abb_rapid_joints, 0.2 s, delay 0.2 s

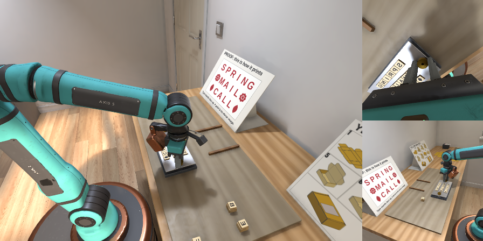R joints 1 -19 126 0 73 -162, 449 -7 878, 0 0 -100, -33 -94 0, 26. Camera 424 -503 1419, 6 81 -58, 100 -9 -2
MoveAbsJ [0.9,-19.0,125.8,-0.2,73.2,-161.8], vmax, fine, tool0;
g_MoveTo 26.3;

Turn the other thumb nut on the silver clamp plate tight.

MoveAbsJ [0.9,-19.0,125.8,-0.2,73.3,-153.6], vmax, fine, tool0;
g_MoveTo 15.2;
